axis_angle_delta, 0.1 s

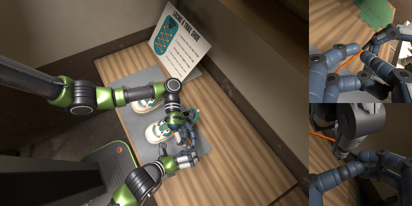R 528 -163 223, 99 -14 3, -7 -33 94, 0, tips 0 -3 128, 12 5 131, -12 4 130. L 525 -124 210, 10 -88 -46, -83 -32 44, 0, tips 0 8 145, 12 -9 146, -12 22 98. Base. Camera 361 -136 800, 19 37 -91, 89 -45 0

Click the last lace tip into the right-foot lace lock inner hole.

right position: 0.0 0.0 0.0; thumb: 0.0 0.2 -0.1; index: 0.0 -0.4 -0.2; middle: 0.0 -0.2 -0.1
left position: 0.0 0.0 0.0; thumb: 0.0 0.0 0.0; index: 0.0 0.5 -0.1; middle: 0.0 0.0 0.0
base: 0.0 0.0 0.0
